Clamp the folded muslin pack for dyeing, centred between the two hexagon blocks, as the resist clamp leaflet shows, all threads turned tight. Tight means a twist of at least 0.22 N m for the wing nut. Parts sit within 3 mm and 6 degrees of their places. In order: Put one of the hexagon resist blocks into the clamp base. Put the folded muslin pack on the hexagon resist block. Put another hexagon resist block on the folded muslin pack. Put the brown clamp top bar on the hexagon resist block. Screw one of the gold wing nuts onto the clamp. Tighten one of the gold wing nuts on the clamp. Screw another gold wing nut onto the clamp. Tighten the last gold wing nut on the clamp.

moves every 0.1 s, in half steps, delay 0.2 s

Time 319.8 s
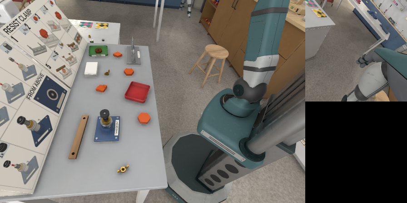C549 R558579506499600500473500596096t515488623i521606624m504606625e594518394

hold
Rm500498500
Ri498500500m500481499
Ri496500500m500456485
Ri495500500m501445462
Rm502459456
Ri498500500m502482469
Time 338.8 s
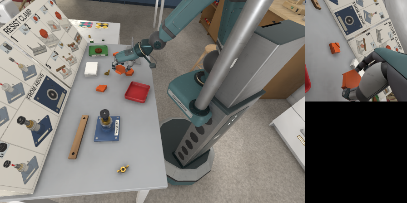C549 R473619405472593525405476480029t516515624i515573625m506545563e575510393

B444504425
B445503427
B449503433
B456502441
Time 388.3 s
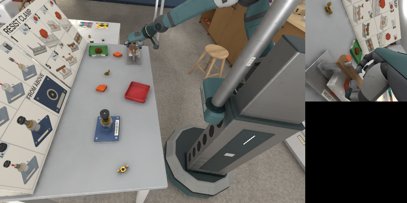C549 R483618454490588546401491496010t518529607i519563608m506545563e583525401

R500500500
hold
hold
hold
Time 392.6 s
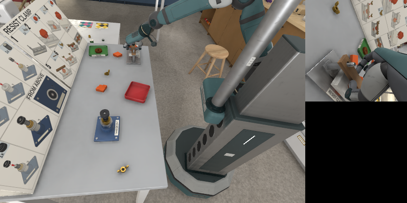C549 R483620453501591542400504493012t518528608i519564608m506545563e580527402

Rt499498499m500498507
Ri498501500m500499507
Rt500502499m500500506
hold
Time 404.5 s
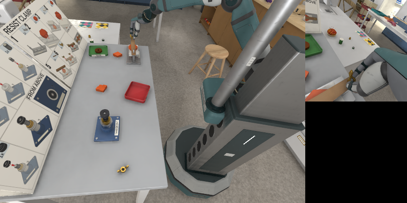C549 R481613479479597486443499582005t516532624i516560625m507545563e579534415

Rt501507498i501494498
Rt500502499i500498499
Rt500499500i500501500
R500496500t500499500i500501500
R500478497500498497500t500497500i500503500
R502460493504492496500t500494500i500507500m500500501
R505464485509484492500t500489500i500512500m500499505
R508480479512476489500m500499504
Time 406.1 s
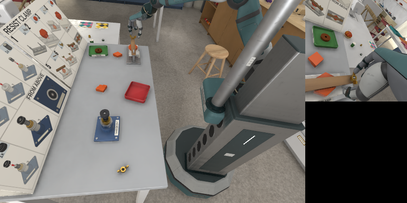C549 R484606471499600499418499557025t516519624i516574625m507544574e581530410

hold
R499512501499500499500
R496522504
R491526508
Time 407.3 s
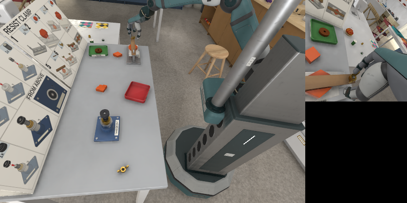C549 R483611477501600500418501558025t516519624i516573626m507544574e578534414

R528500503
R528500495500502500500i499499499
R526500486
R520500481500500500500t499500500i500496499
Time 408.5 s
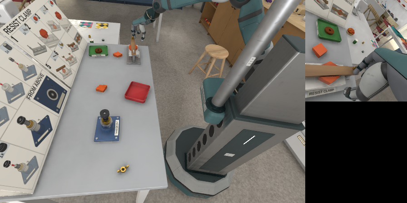C549 R488611470500600500418500557023t515519624i515569624m507544574e582529410

R477502511i500504501
R481502518500500500500i500505501
R487502524500502500500i500506501
R495500527i499508501
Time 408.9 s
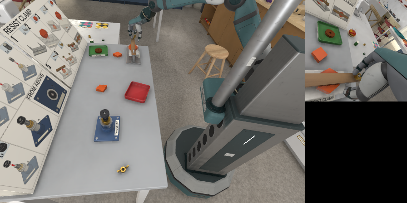C549 R483612472501600500417501556022t515519624i516568625m507544574e579533412

R504500524501504501500i499508500
R512500522501504501500i499506500
R518500519500504500500i499505500
R524500513500504500500
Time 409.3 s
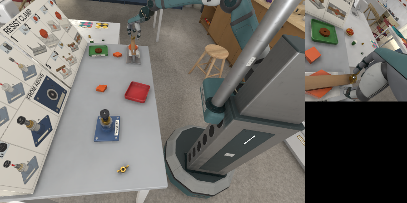C549 R483612476500600500418500558025t515519624i516575625m507544574e578534414

R528500506500504500500i499501500
R530498496
R526498489i499498500
R520500484i499496500
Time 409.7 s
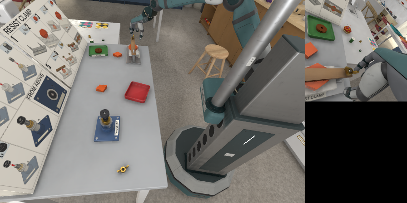C549 R488612478500600500420500559028t515519624i515580626m507544574e581532413

R515500478500498500500i499494500
R506500475i500492499
R498500474500496500500i501491499
R489500477499496499500i502491499
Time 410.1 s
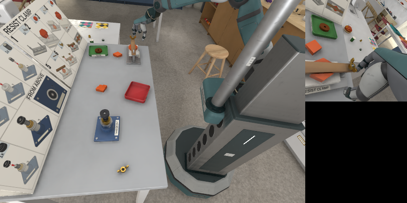C549 R491612474500600500419500559028t515519624i513580626m507544574e583529411

R482500478499496499500i502492500
R476500484500496500500i502493500
R472502491500496500500
R470502501i501500500
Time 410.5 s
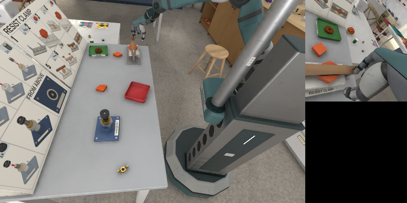C549 R488612470500600500418500557023t515519624i515570625m507544574e582529410

R474502508500498500500i500503500
R480502516i500505501
R487500521500502500500i500507501
R494500525i500508501
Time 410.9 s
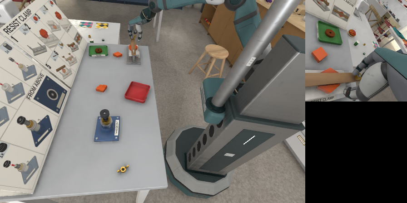C549 R483612472500600500417500556021t515519624i516567624m507544574e579533412

R502500526500504500500i499508501
R509502524500504500500i499507501
R516500520500504500500i499506500
R522500515500504500500i499504500
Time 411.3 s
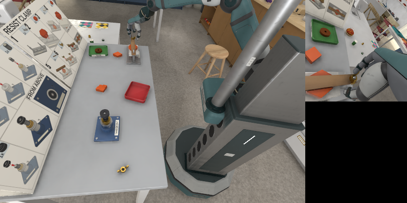C549 R483612476501600500418501558025t515519624i516574626m507544574e578535414

R527498508
R530500499500502500500i499500500
R528500492i498498500
R522500485i499496500
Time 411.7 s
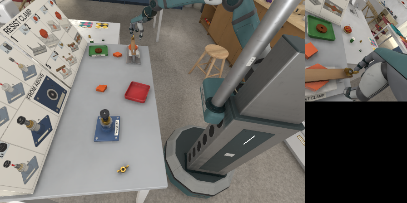C549 R487612478501600500419501559028t515519624i516580626m507544574e580532414

R516498479i499494499
R508500476500498500500i500492499
R501500475500496500500i501492499
R491498476500496500500i502492499
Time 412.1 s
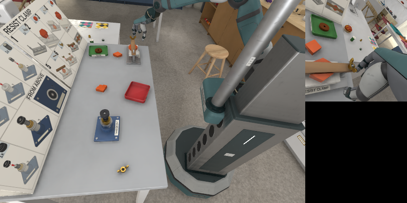C549 R491612474500600500419500559028t515519624i513579625m507544574e583529411

R486498477500496500500i502492500
R488500484500496500500i502493500
hold
Ri501500500
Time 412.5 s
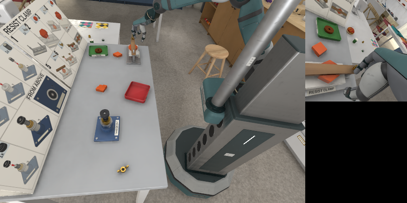C549 R489612471500600500418500557023t515519624i515570625m507544574e583529410

hold
Ri501503500
R497500497
R489500497500498500500i500504501
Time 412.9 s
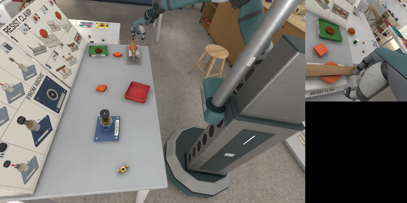C549 R489612470500600500418500557023t515519624i516570625m507544574e583529410

R477500497i500504501
R473502501500498500500i500504501
R474502508i500504501
R480502516i500505500
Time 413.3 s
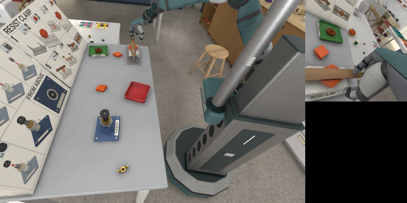C549 R485612470500600500417500556024t515519624i516572625m507544574e581531410

R485500522
R494500525500502500500
R501500527500504500500i499504500
R509500524500504500500
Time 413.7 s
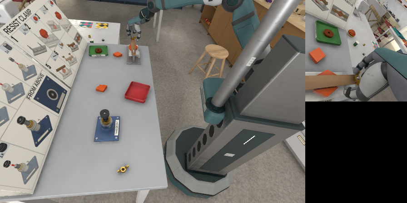C549 R482612474500600500417500556025t515519624i516574625m507544574e578534413

R515500522500504500500
R522498515500504500500
R528500509500504500500i498502501
R528500501i498500501
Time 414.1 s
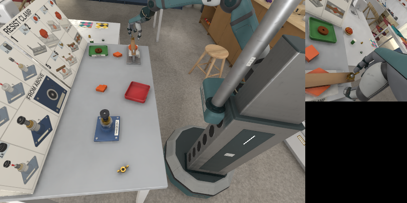C549 R484612478501600500419501558026t515519624i516577625m507544574e579534414

R527500494500502500500i499498500
R523500486i500495500
R517500481500500500500i500494499
R510500476500498500500i500493499
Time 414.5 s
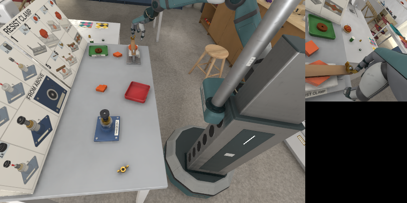C549 R489612477500600500420500560028t515519624i514580626m507544574e582531413

R502500473500496500500i501492499
R492498474500496500500i501493499
R485498478499496499500i502493499
R478500482499496499500
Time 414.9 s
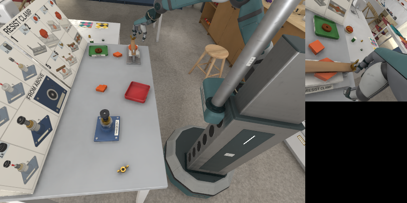C549 R490612472500600500419500558026t515519624i514575625m507544574e583529410

R475502488500496500500i502497500
R472502497500496500500
R472500505i501502501
R476502512i500504501
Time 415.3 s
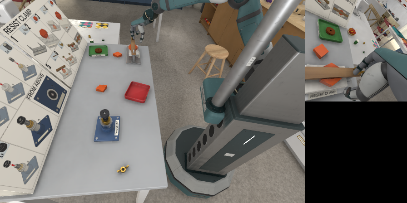C549 R486612470500600500417500556022t515519624i516568624m507544574e581530410

R483502519500500500500i500506501
R490502524500502500500i499507501
R497500523i499508501
R498492513506494497500i499508501
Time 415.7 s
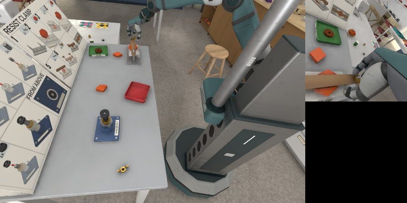C549 R482612474501600500417501556023t515519624i516570625m507544574e578534413

R500484503510484496500
R499478496513480493500i499506500
R500480494513480493500t500507501i499493500
R499488496511482495500t501502500i500496499
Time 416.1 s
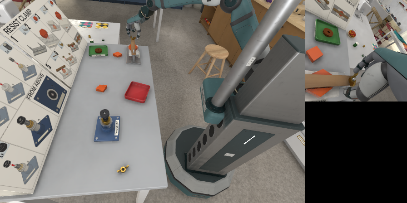C549 R482610475503600506413500549026t515519624i515577626m507544574e578534413

R499496499511482495500t501506500i501492499m500500498
R499500501511482495500t500504500i500494500m499500500
R499500501511482495500i500496500
R499500501513482496500t500503500i500496500m500500501
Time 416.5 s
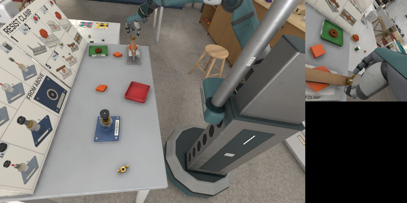C549 R482608475506599515407500537017t515525624i516569625m506544573e578534412

R497500500513484496500t500501500i500499500
R500500500513484496500t500504499i500495499m500500499
R499500501514482498500t499500500i500499500m500500501
R499500501518478496500t500503499i500497499m499500500
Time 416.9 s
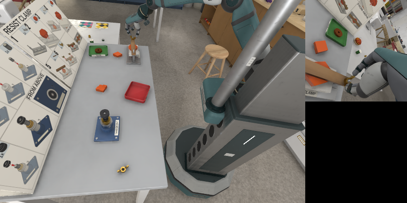C549 R481608475507597525403501525012t515528624i516566625m506544574e578533412

R499502499524474496500t500499500i500502500m500500501
R500502500527472496500t500503500i500498500m500500499
R500502500527474499500t501506499i501494499m500500497
R499502501527476499500t501509498i501491498
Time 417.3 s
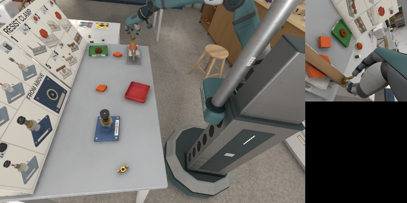C549 R481608476503591541400500508010t515529624i516565625m506543574e579532410

R499502501524480499500t500498500i499502500m500500502
R501502501514488500500t499495501i498505501m500500502
R501502501i499505502m500500502
Rm500500501
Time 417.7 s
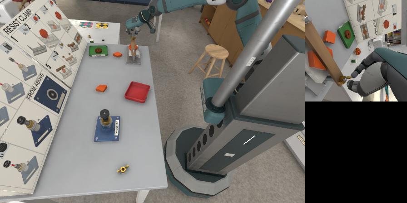C549 R480609477497584555400500494006t515532623i516562624m506543573e580530409

hold
R501500499503498500500
R501504499510494502500
R503510497516488502500
R503512497520486503500
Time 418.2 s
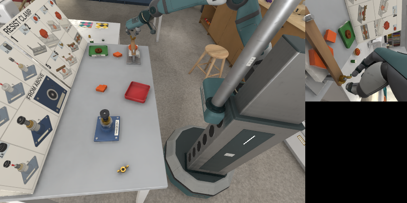C549 R480609477496583556400500492009t515530624i516564626m506543574e580530409

R503512497518488502500
R503514497513492502500
R501516499
R500514500
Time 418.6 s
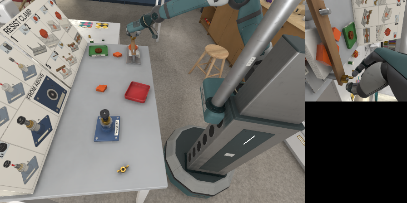C549 R481611477489575566401500484009t515530624i516564626m506543574e581529408

R500510500497502500500
R501504501490506498500
R500500503483510497500t502502501
R497498503480514497500
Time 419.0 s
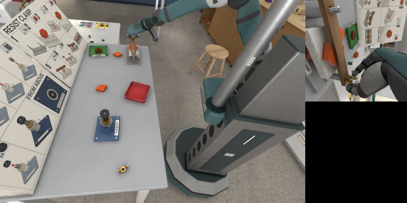C549 R481613477489575565401500484010t513529624i516564626m506543574e580530409

R497498503480514500500t503502501
R497498503483514500500t503503500
R498498504483514500500t503504499
R497498503483514500500
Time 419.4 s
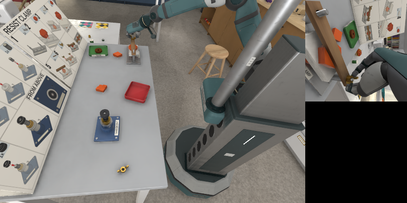C549 R481613477496583555400500493011t514527625i516564626m506543574e579532410

R499498501483514500500
R498498504479518501500t503505499
R497496506477524502500
R497496506476526504500t503505498
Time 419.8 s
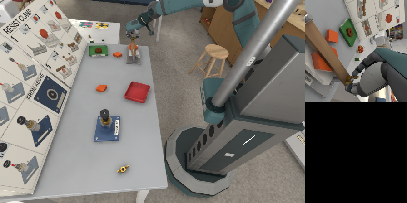C549 R481613477502589545400500504011t515528625i516564626m506543574e577533411

R498496504476528504500t502506498
R498496504477528505500
R498496504479528507500i499499499
R498496504480528508500t503506499
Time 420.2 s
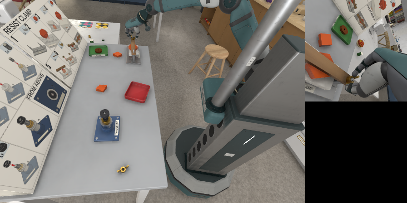C549 R480614478507596527403500523011t515528624i516564626m506543574e576536413

R500496506481528507500
R501496504481526507500t505507499
R501496504483528508500t503505499i500497499
R501496504483528511500t503509498i501493498m500500497
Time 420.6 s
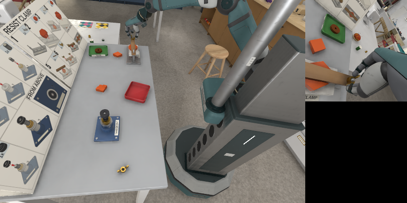C549 R480614478506599512409501541011t513528624i515564625m506543574e575537415

R501496504484528512500t504512497i502490497
R501496504486528511500m500500497
R501496504486528511500i501491498m500500497
R501496504484528512500m500500497
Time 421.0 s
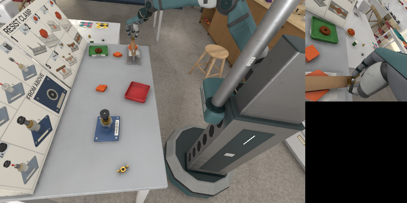C549 R480614478500600500418500558008t510529624i516561624m506544572e576537415

R503496506486528514500
R504496504487526515500t507510498i500494498m500500497
R504496504487528515500t508508499i500496499m500500497
R504498504485528517500t508507499i500498499m500500497
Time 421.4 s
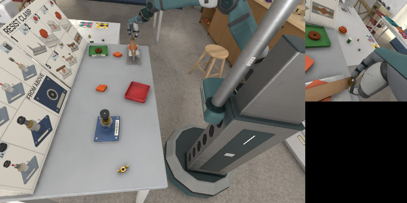C549 R480614478490599490431500572008t508529624i516560625m506544569e577536415

R506498506487528518500t509505500i500498500m500501498
R507498504488528520500i499500500m500500501
R507500504488528522500t509504500m500500502
R507500504488528522500m500500503
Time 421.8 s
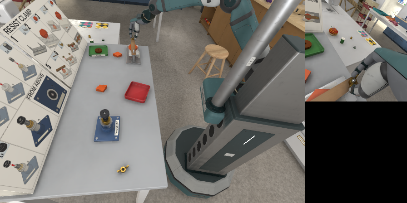C549 R480613478476596484446500584009t506529624i517561625m506544565e579534414

R507500504488526522500i499500500m500500503
Rt511502501i499501500m500500503
R504500504497506506500t511502501m500500503
hold
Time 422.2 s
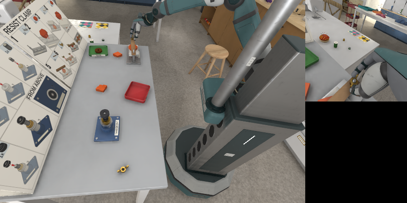C549 R480613478459589483461500592008t504530623i517562625m506544569e581532413

hold
Rm500500501
hold
R505500509t511501501
R507500510499504501500m500500501
R507500510
hold
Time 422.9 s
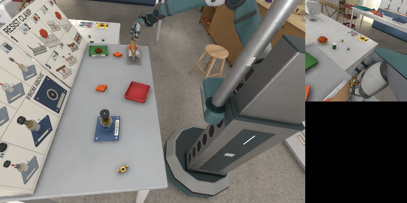C549 R480613478458589483462500592009t504529623i517561625m506544572e581532413

Ri498502500
hold
R507500507500502500500
R505500509502498496500
R505500509504492490500
R504500507506486486500
R503498506507486485500
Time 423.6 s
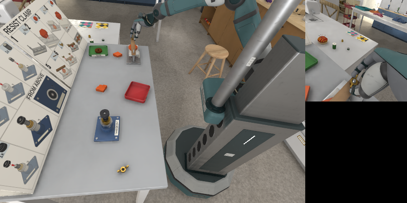C549 R480613478461590483460500592009t505528624i517561625m506544573e580532414

R503498506506486486500t509502501i499503501
R503498506507486487500t508499500i499506501m500500501
R501498504507484487500t507497500i499508501m500500502
R500498503507484487500i499508501
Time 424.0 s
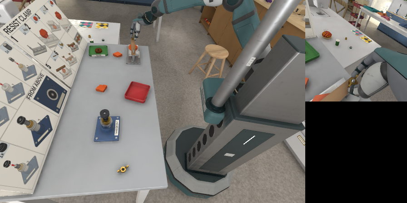C549 R481613479472595484450500586010t509528624i516561625m506544573e579534415

R500498500507484487500t505498500i499506500
R500498500507484490500t504498500
R500498500507484490500i499501500
R499496499507484490500
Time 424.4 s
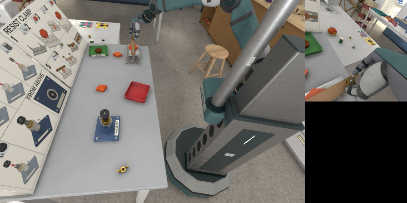C549 R481613479483598487440500580017t514525624i515570626m506544575e578535415

R500478494506488494500i500499500
R502452487t499500500i500500499
R505438459503498509500
R509442428504498516500i500501500
